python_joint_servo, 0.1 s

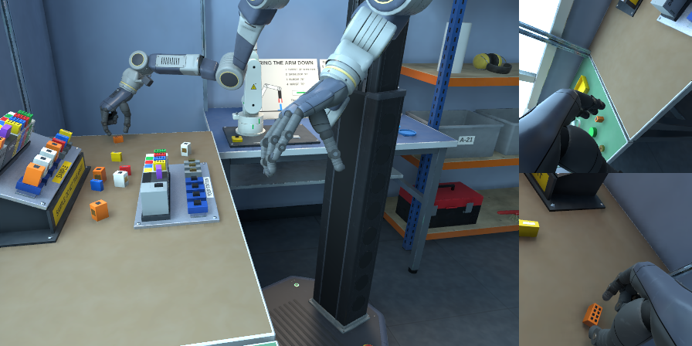R joints 83 39 -47 60 57 -65 -55, 425 -567 840, 0 0 -100, 100 7 0, 24, tips 15 20 124, 15 74 125, 6 43 74, -10 40 66, -21 39 60. L joints -81 30 116 142 0 -93 -77, 341 279 1004, 15 36 -92, -92 38 0, 96, tips 15 12 123, 21 -106 124, 4 -106 125, -13 -107 122, -28 -104 102. Torso joints 658. Base. Camera 727 716 1244, -52 -75 -40, -83 56 3
right.servo_j([1.448, 0.682, -0.827, 1.044, 0.996, -1.134, -0.951])
right.gripper.move(0.024)
right.move_thumb(0.015, 0.020, 0.124)
right.move_index(0.015, 0.074, 0.125)
right.move_middle(0.006, 0.043, 0.074)
right.move_ring(-0.010, 0.040, 0.066)
right.move_little(-0.021, 0.039, 0.060)
left.servo_j([-1.409, 0.527, 2.026, 2.471, 0.008, -1.622, -1.351])
left.gripper.move(0.096)
left.move_thumb(0.015, 0.012, 0.123)
left.move_index(0.021, -0.106, 0.124)
left.move_middle(0.004, -0.106, 0.125)
left.move_ring(-0.013, -0.107, 0.122)
left.move_little(-0.028, -0.104, 0.102)
torso.move(0.658)
base.move(0.000, 0.000, 0.000)

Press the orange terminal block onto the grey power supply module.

right.servo_j([1.434, 0.672, -0.821, 1.003, 1.001, -1.102, -0.982])
right.gripper.move(0.017)
right.move_thumb(0.015, 0.025, 0.124)
right.move_index(0.015, 0.070, 0.125)
right.move_middle(0.006, 0.044, 0.073)
right.move_ring(-0.010, 0.041, 0.065)
